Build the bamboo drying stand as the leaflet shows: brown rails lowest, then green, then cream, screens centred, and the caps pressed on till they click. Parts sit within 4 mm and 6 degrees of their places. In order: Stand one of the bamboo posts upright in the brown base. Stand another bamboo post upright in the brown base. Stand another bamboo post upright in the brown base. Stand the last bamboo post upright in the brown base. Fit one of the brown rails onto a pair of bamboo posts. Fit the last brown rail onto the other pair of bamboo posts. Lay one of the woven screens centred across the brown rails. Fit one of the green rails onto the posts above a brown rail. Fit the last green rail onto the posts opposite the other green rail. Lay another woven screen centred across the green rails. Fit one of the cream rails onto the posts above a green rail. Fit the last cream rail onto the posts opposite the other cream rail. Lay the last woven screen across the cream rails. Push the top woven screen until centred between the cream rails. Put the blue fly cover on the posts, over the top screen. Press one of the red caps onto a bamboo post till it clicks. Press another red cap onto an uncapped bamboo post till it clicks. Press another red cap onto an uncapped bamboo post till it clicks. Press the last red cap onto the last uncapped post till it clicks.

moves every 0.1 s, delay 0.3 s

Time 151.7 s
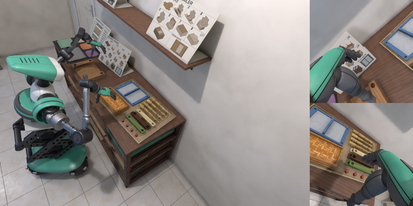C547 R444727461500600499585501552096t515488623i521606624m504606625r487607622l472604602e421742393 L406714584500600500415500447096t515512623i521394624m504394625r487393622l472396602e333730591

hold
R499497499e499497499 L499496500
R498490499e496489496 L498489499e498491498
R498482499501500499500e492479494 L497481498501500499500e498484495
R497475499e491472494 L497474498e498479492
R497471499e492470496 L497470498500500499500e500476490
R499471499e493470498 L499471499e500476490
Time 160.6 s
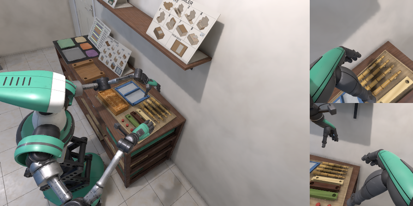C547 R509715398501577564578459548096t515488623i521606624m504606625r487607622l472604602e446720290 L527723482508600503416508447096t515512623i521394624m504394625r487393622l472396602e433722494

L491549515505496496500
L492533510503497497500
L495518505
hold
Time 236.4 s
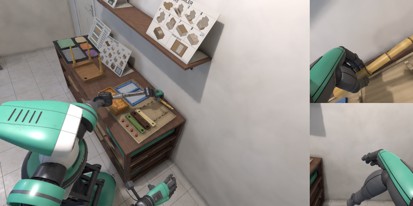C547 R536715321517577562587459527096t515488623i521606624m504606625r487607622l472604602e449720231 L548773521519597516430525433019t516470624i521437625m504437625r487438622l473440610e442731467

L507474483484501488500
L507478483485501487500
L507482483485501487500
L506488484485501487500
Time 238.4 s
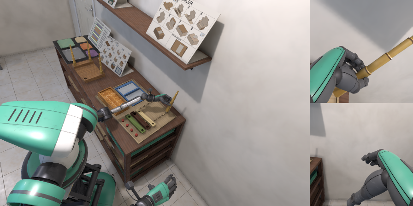C547 R536715321517577562587459527096t515488623i521606624m504606625r487607622l472604602e449720231 L567749483579517441440504420019t515470624i520437625m504437626r487438622l473440610e443756448

hold
hold
hold
hold
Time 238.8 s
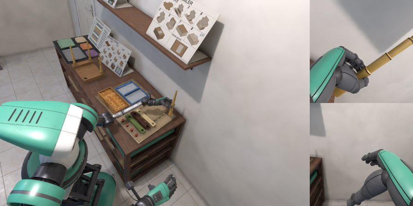C547 R536715321517577562587459527096t515488623i521606624m504606625r487607622l472604602e449720231 L569749478580500440440500420019t515470624i520437625m504437626r487438622l472440610e446760441

hold
hold
L499500500
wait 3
B500500503
B499503513
B497506528
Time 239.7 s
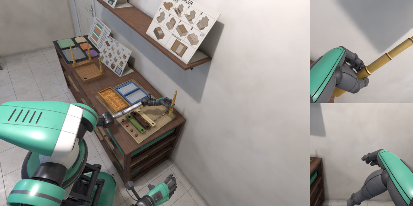C547 R536715321517577562587459527096t515488623i521606624m504606625r487607622l472604602e449720231 L569749478580500439439500420019t515470624i520437625m504437626r487438622l473440610e446760441

B495509544
L499501503499500500500 B493511556
B492514566
B491515573
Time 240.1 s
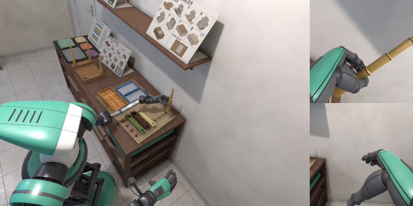C547 R537715326514577563586459530096t515488623i521606624m504606625r487607622l472604602e453720234 L564749485582500443443501418019t515470624i520437625m504437626r487438622l473440610e442760443

Li500509497r501504498 B491516576
B491516576
B492515572
B493513565
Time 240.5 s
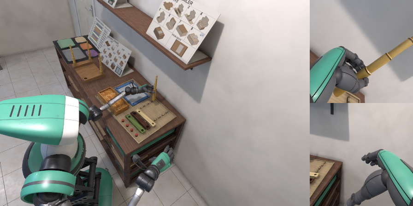C547 R535715361501577564578459548096t515488623i521606624m504606625r487607622l472604602e470720250 L528750522592500461461500408019t515470624i520437625m504437626r487438622l473440610e422760454

Lt499483495r500502499 B494511554
B495509542
B497506527
B499503513
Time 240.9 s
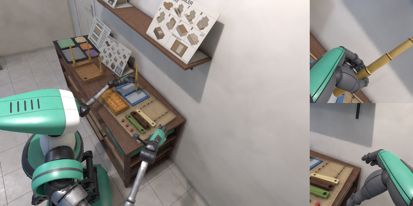C547 R527715392488577563567459562096t515488623i521606624m504606625r487607622l472604602e485720272 L489750549598500479479500402019t515470624i521437625m504437625r488438621l473440610e397760461

B500502511
B500505521
B500509537
B500512550
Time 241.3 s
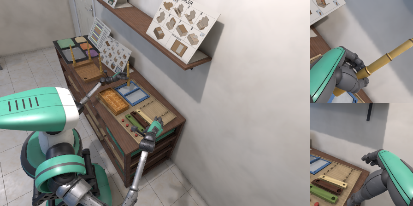C547 R522715403484577562563459566096t515488623i521606624m504606625r487607622l472604602e490720282 L474750556599500486486500401019t514471624i521437625m504437626r487437621l472440610e386760463

B500515562
B500517570
B500517575
B499517576
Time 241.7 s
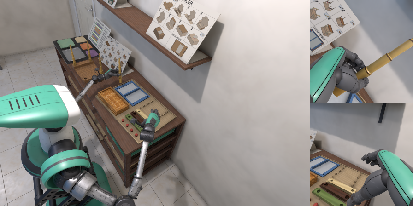C547 R517715417478577560556459572096t515488623i521606624m504606625r487607622l472604602e496720294 L455749565600500496496500400019t514471624i521437625m504437625r487437621l472440610e375760464

B499517573
B500516567
B500514558
B500511546
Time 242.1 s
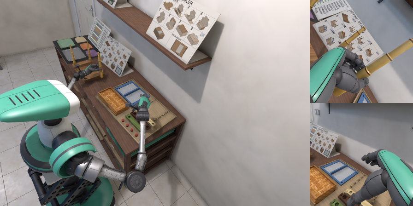C547 R500715447466577554540459582096t515488623i521606624m504606625r487607622l472604602e505720322 L408750579599500516516500401019t514471624i521437625m504437626r487437621l472440610e351760464

B500507531
B500503516
hold
hold
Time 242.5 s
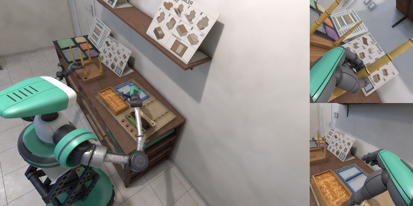C547 R481715469458577548526459588096t515488623i521606624m504606625r487607622l472604602e508720346 L369750584595500533533500405019t514471624i521437625m504437626r487437621l472440610e332760460

hold
hold
hold
hold
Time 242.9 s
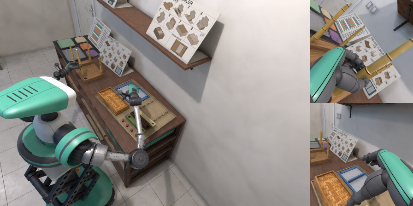C547 R479715472456577547523459588096t515488623i521606624m504606625r487607622l472604602e508720350 L362749583594500535535500406019t514471624i521437625m504437626r487437621l472440610e329760459

hold
L503506501
L506514503500501501500t501483495i500508498m499504498
L510524505501501502500
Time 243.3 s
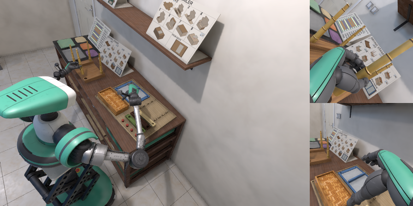C547 R478715472456577547523459588096t515488623i521606624m504606625r487607622l472604602e508720350 L362750583594500535535500406019t514471624i521437625m504437626r487437621l472440610e329760459

L511529505501501502500
L507527503
L502519501
L499509500
